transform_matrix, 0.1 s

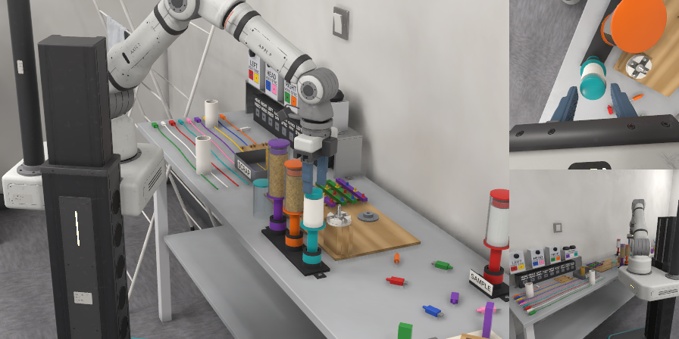R -213 -562 211, 1 0 -100, 90 -44 1, 48. Base. Camera -1940 -694 919, 92 14 -36, 15 -99 0
matrix: 0.440 0.898 0.010 -0.213 0.898 -0.440 0.003 -0.562 0.008 0.008 -1.000 0.211; gripper: 0.048
base: 0.000 0.000 0.000

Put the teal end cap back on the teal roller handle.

matrix: 0.440 0.898 0.010 -0.213 0.898 -0.440 0.004 -0.561 0.008 0.008 -1.000 0.216
